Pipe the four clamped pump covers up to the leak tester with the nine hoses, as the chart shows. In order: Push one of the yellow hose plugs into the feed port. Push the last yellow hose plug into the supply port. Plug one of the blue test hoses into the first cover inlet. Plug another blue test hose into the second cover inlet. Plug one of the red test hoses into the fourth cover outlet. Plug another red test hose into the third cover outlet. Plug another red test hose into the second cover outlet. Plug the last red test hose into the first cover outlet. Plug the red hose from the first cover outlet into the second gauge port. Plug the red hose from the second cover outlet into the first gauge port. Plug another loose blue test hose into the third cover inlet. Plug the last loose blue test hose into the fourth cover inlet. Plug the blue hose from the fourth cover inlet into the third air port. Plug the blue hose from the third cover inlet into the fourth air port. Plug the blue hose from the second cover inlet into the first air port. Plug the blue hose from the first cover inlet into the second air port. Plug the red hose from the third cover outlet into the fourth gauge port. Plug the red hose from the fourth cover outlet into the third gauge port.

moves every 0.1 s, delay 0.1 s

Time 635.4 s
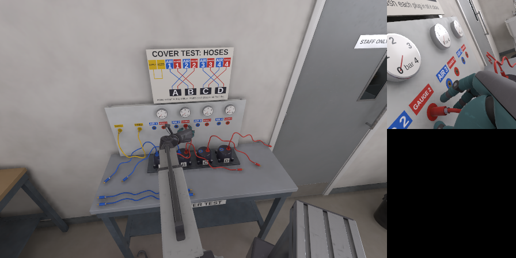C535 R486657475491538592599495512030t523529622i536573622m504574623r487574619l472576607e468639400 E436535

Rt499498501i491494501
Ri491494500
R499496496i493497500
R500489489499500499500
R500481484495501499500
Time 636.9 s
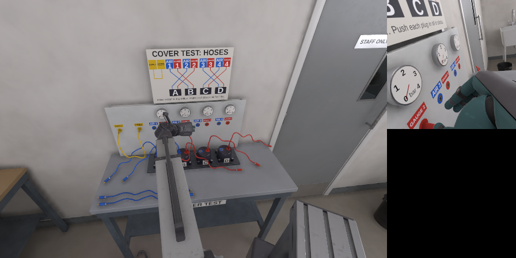C535 R486642464493558581599494512029t522527623i521568623m504574623r487574619l472576607e468618393 E436535

hold
R500492493501503502500t494501499i494500499m502465470r503463474l505474494
R503485485502506505500t494510497i495491498m502463464r504457459l509458474
R513487478502512508500t495501500i495500500r504465461l509461463
R526496477500518510500t498505498i499497499
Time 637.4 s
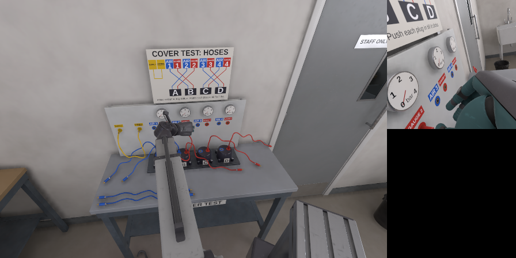C535 R487639461495557582600498508012t517529622i517566623m505545603r489543601l477552603e468616391 E436535

R539511480498522510500t502521492i503480494m500498495
R547524485496524509500t499499500i499501500
R550530488494526508500t499493502
R552531488494527507500
R552531488494528507500
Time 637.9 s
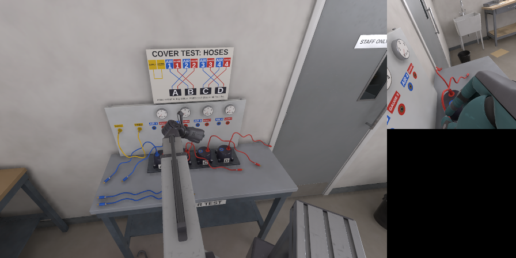C535 R509646451516561578594514470000t516535620i516561622m506537587r491531578l481532571e477616394 E436535

R552531488494528506500i500502500
R552531489494529505500
R551531489494529504500
R552532489493529504500
R552532490493529503500
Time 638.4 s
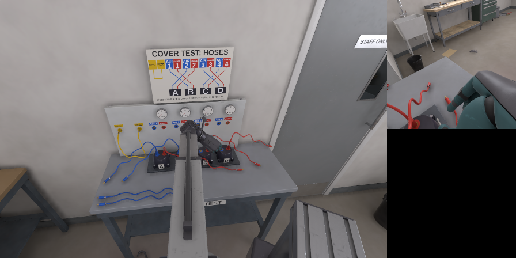C535 R534661444541570559570518431008t515529622i515566622m506537587r491531578l481532571e495624409 E436535

R548534491492529502500
R541537492491528501500
R525542496490524501500
R510544500490518500500
R501536502491512500500
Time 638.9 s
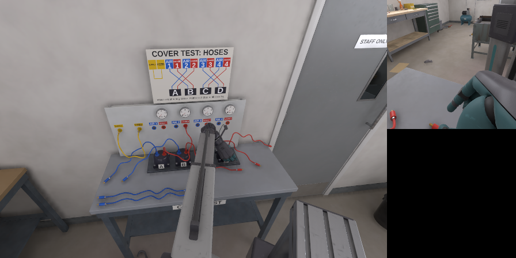C535 R560682437559578519522507403008t515528622i515566622m506537587r491531578l481532571e518640430 E436535

R499525501494508500500
R499513500497505500500
hold
hold
hold
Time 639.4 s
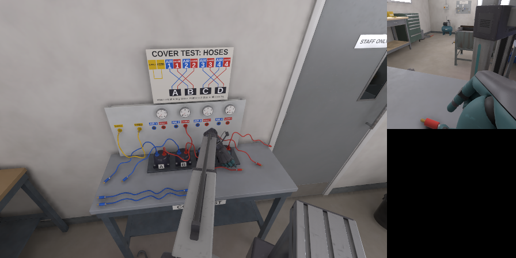C535 R561694437561579503509497400008t515528622i515566622m506537587r491531578l481532571e521653439 E436535

hold
hold
hold
R503506500502500499500
R508512499503501498500
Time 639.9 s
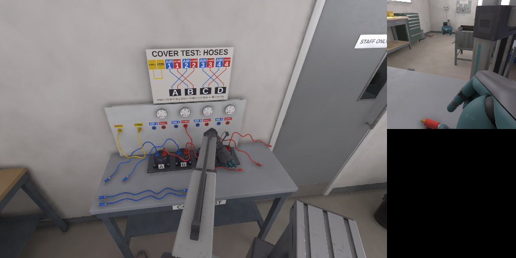C535 R561694437561579503509497400008t515528622i515566622m506537587r491531578l481532571e521653439 E436535

R511517499504502498500
R512518499504502498500
R509516499
R506513499501501499500
R504510500
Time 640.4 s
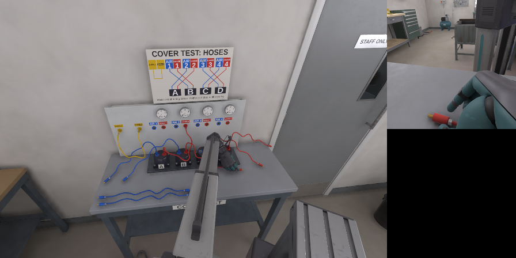C535 R566703437564577506506503400008t515528622i515566622m506537587r491531578l481532571e525660438 E436535

R503508500501500500500
R501505500
hold
Rt500513496i501492498m500499499r500499498l501500499
Rt502528489i503476493m501498496r500499496l502499496
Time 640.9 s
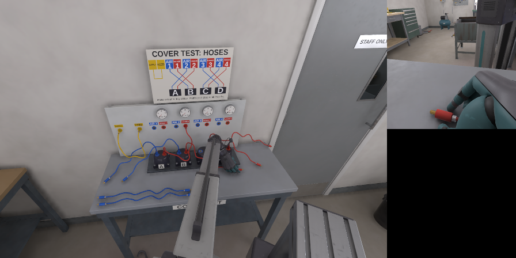C535 R568706437564577507506504400008t516529622i516566622m506537587r491531578l481532571e527663438 E436535

Rt505539479i507463483
R498500500500500499500t504527485i505471487m500498496r500499496l502499496
R498499500t504526486m500498496r500499496l502500496
R499499500500500499500m500498496r500499496l502500496
R499500500t504526486i505470487m500499496r500499496l501499496
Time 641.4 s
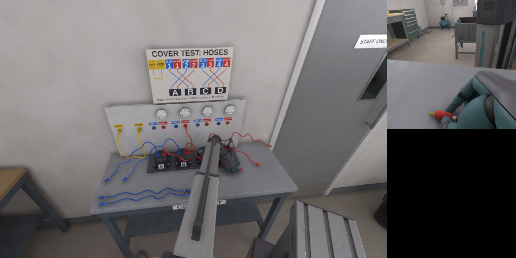C535 R568706437564576506506503400000t516539619i517560621m507534582r492530574l483531566e527663438 E436535

R499501500t503520491i503477492m500499496r500499496l501499496
Rt502514494i502484495m500499496r500499496l500499496
R499502500t502518492i503480493m500499496r500499496
Rt503521490i504476491m500499496r500499496
Rt503525487i505473489m500499496r500500496l501501499
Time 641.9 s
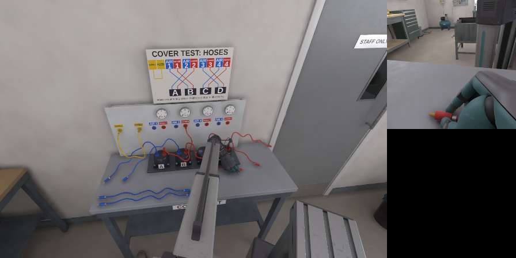C535 R568706437565576506506503400000t516538620i516560622m507532576r492529568l483530559e527663438 E436535

Rt504528485i506470487m500500497l501501499
Ri505470486m500500497r500500497
Rt504531483i506467484m500501498r500500497l500501499
Rm500501498
hold
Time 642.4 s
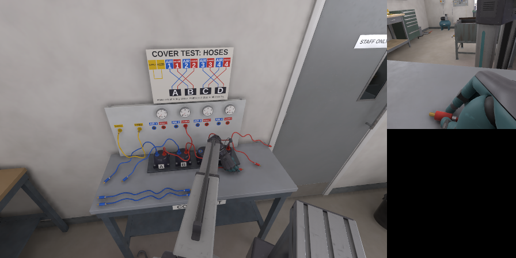C535 R568706437565576506506503400000t516539620i516559622m507532571r492528566l483531557e527663438 E436535

hold
hold
Rt504531483l501499505
hold
Rl501500505
Rl501500505
Rl502500505
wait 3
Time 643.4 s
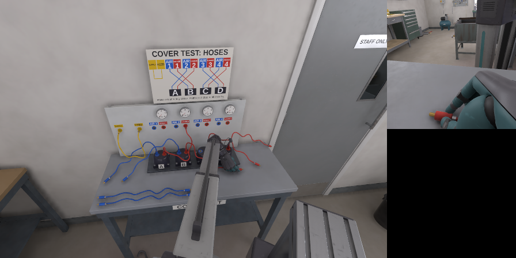C535 R568706437565576506506503400000t516539620i516559622m507533570r493528566l483530561e526663438 E436535

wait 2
R499498500
R499493500
R499488500
R499489500
R499491500l501499505
hold
